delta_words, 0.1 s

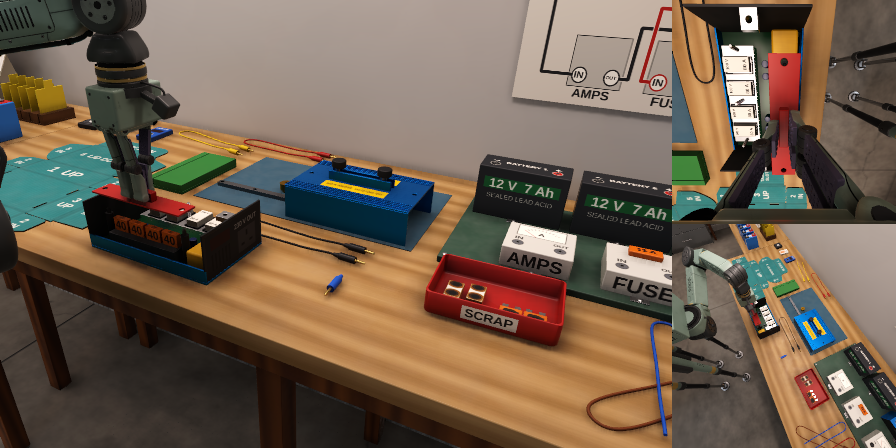R -280 293 686, 0 100 0, -45 0 -90, 11. Base. Camera 1209, 1 45 89, 100 -3 0

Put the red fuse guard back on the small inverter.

R down 21 near 1 tipaway 0 close 11 B500500500
